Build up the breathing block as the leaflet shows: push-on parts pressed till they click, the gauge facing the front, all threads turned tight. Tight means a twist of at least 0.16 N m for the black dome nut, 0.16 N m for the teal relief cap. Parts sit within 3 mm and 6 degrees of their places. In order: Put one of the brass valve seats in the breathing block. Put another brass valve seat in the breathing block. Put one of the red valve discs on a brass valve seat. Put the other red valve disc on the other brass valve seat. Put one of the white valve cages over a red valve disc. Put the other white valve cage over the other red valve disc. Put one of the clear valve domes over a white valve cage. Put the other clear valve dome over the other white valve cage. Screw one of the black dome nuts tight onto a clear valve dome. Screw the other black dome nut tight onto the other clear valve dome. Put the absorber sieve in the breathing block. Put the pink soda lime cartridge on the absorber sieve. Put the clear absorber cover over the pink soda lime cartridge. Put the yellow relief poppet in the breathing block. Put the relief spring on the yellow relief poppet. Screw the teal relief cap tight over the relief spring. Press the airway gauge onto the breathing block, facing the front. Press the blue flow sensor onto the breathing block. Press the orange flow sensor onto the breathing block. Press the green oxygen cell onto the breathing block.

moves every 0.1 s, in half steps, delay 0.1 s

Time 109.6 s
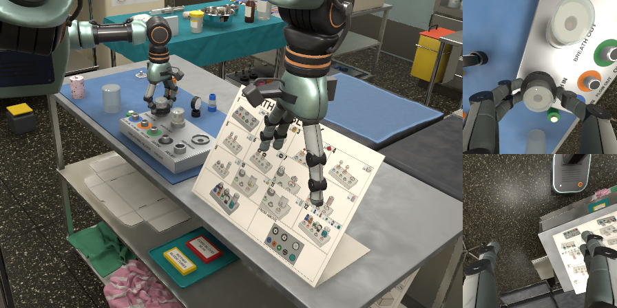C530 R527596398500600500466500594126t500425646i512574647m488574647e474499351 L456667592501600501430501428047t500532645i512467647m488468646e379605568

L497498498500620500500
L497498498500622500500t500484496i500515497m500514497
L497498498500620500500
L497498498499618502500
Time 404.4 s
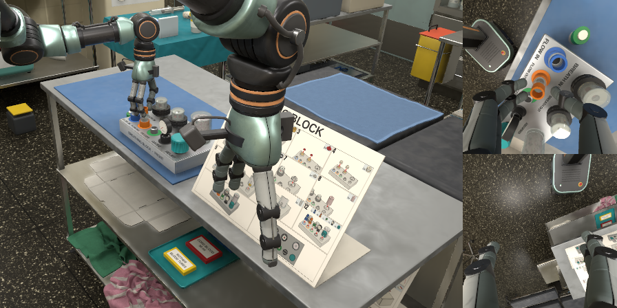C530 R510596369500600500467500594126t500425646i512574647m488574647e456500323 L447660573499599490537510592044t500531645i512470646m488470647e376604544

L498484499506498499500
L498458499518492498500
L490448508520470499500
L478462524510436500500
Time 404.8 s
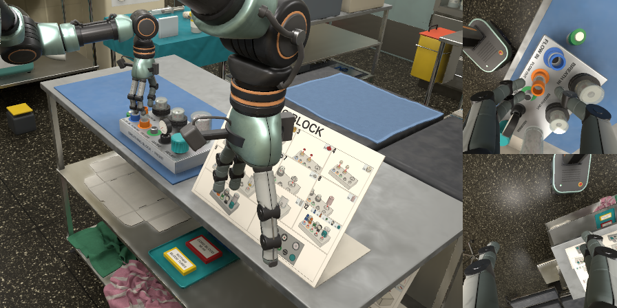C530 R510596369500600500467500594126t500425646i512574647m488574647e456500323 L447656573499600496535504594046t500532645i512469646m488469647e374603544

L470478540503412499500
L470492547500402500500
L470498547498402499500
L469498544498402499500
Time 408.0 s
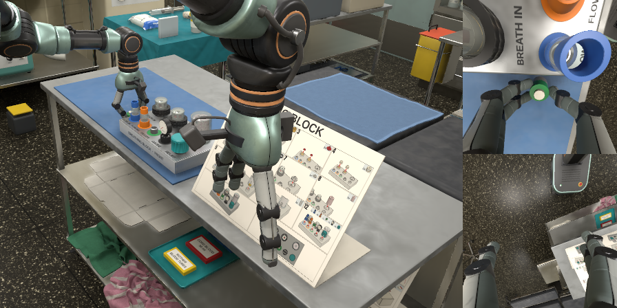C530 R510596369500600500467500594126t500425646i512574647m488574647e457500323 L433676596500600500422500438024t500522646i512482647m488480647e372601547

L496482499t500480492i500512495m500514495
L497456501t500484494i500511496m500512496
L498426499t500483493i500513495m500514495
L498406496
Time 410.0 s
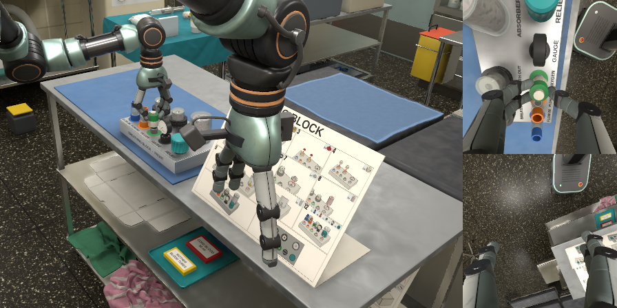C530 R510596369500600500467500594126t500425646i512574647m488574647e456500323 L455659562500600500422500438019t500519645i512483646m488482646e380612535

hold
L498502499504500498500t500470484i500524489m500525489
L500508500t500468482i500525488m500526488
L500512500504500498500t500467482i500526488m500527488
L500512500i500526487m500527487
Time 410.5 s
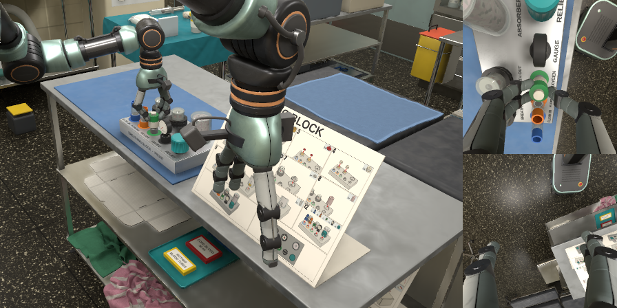C530 R510596369500600500467500594126t500425646i512574647m488574647e456500323 L455660562501600502422502438019t500519644i512483646m488482646e380612534

L498516499
L497518501
L497518501
L497520501
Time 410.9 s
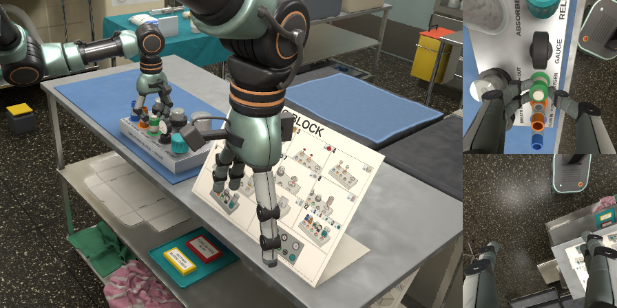C530 R510596369500600500467500594126t500425646i512574647m488574647e457500323 L455663562502600502422503438019t500518644i512483646m488482646e380613532

L497522501
L497528501
L497532501
L497532501
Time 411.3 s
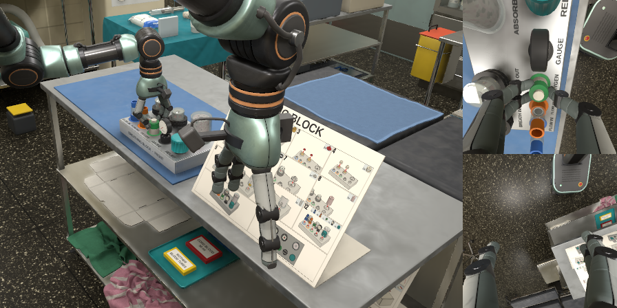C530 R509596368500600500467500594126t500425646i512574647m488574647e457499323 L455666561502600503422503438018t500518644i512483645m488483646e380614532

L499532502
hold
L499524502
L499514502
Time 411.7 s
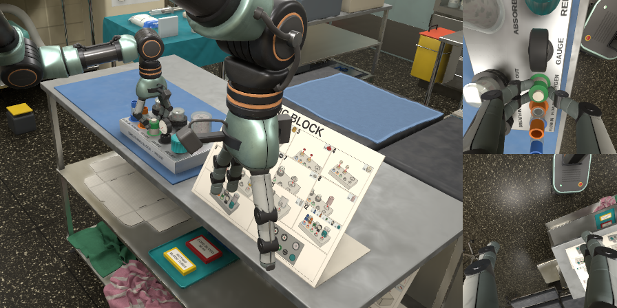C530 R509596368500600500467500594126t500425646i512574647m488574647e457499324 L455666561502600503422504438018t500518644i512483645m488482645e380614532

L499506502
L497500501
L497500501
hold
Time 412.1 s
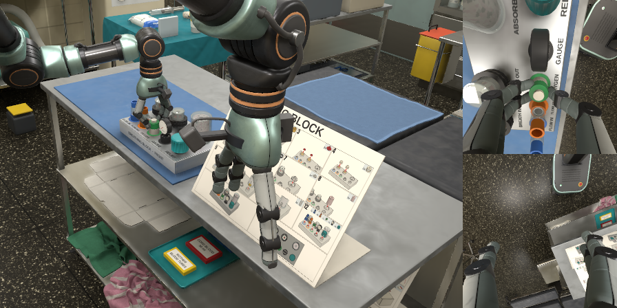C530 R510596369500600500467500594126t500425646i512574647m488574647e457499323 L455665562502600502422503438019t500518644i512483645m488482645e380614532

hold
L497498501
L499494502
hold
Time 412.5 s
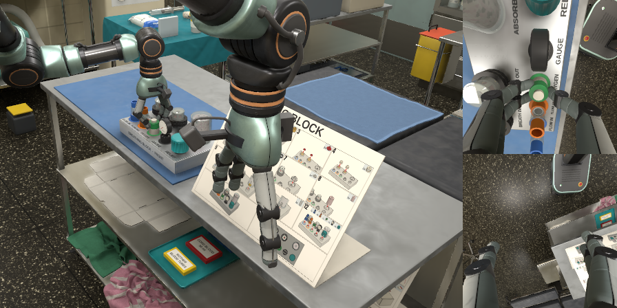C530 R510596369500600500467500594126t500425646i512574647m488574647e457500323 L455665561502600502422503438019t500518644i512483645m488482646e380614532

hold
hold
Lt500482492i500514495m500514495
Lt500501500i500501500m500501500
Lt500502500i500499500m500499500
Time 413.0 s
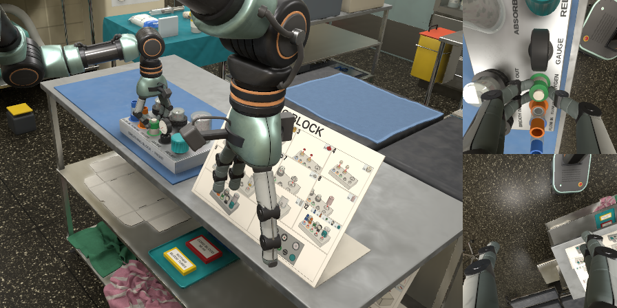C530 R510596369500600500467500594126t500425646i512574647m488574647e456500323 L455665562502600502422503438020t500519644i512483646m488482646e380614532

Lt500502500i500497500m500497500
Lt500502500i500496500m500496500
Lt500507500i500491500m500491500
Lt500518500i500483500m500483500
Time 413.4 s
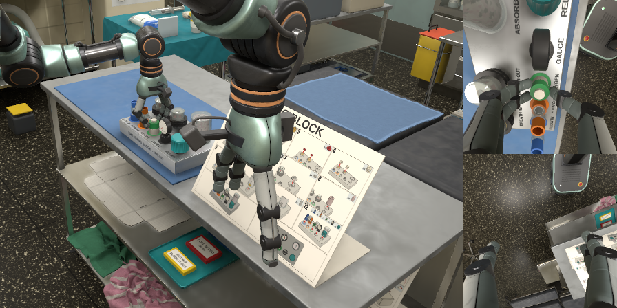C530 R510596369500600500467500594126t500425646i512574647m488574647e456500323 L455665562502600502422503438030t500524645i512478646m488477646e380613532

Lt500520500i500480500m500480500
Lt500515500
Li500491500
hold
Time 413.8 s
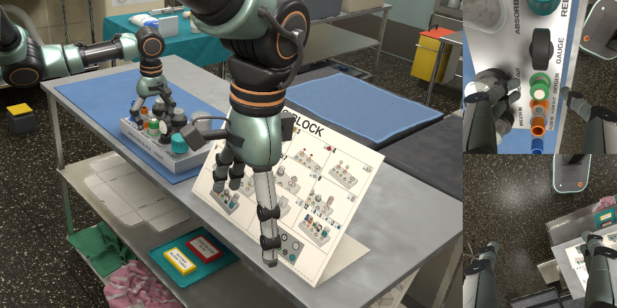C530 R510596369500600500467500594126t500425646i512574647m488574647e457500323 L455665562502600502422503438067t500543645i512459646m488459646e380613532

hold
L497484498499500502500
L498456499496500502500
L499426502496500502500
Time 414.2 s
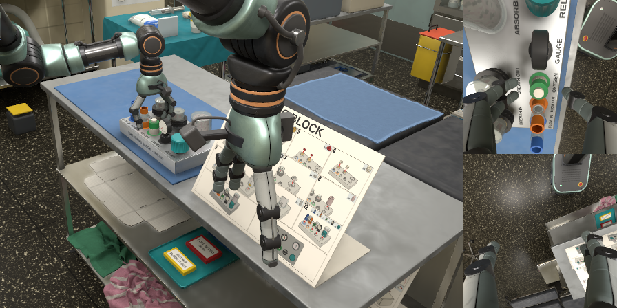C530 R510596369500600500467500594126t500425646i512574647m488574647e456500323 L455661562501600501422501438069t500544645i512458646m488458646e380612534

L497408505
L493398514
L486400527
L480408547
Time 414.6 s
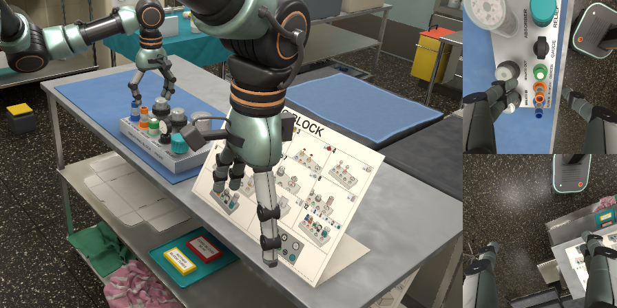C530 R510596369500600500467500594126t500425646i512574647m488574647e456500323 L454641565500600501422501438069t500544645i512458646m488458646e380604543

L473422564
L467436579
L464454587
L463470589
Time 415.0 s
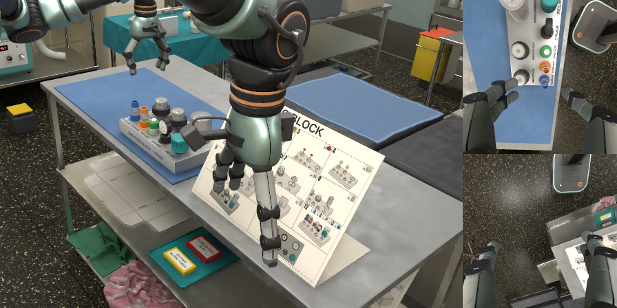C530 R510596369500600500467500594126t500425646i512574647m488574647e456500323 L448627580500600500422500438069t500544645i512458646m488458646e375590555

L463480589
L468488578
L476494556
L483496535
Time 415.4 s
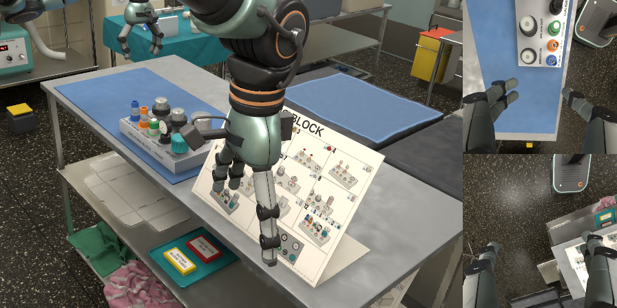C530 R510596369500600500467500594126t500425646i512574647m488574647e456500323 L442625596500600500422500438069t500544645i512458646m488458646e373583559

hold
hold
hold
hold
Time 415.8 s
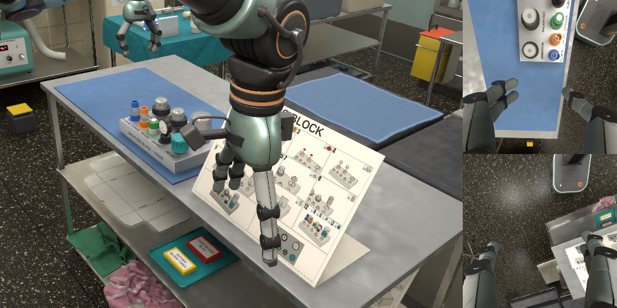C530 R510596369500600500467500594126t500425646i512574647m488574647e457500323 L441625598500600500422500438069t500544645i512458646m488458646e373582560

hold
L497498498
hold
hold
hold
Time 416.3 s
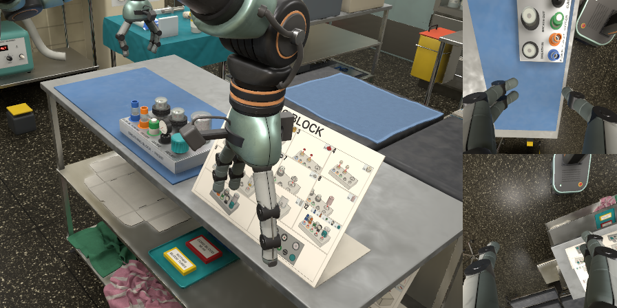C530 R510596369500600500467500594126t500425646i512574647m488574647e456500323 L441625598500600500422500438069t500544645i512458646m488458646e373582560

hold
hold
hold
hold
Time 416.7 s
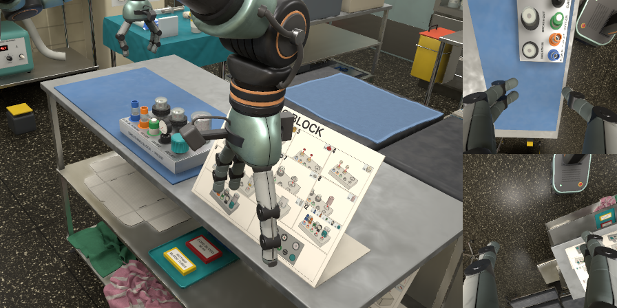C530 R510596369500600500467500594126t500425646i512574647m488574647e456500323 L441625598500600500422500438069t500544645i512458646m488458646e373582560

hold
hold
hold
hold
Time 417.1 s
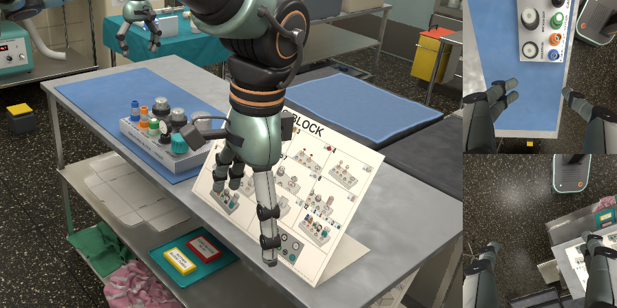C530 R510596369500600500467500594126t500425646i512574647m488574647e456500323 L441625598500600500422500438069t500544645i512458646m488458646e373582560

done
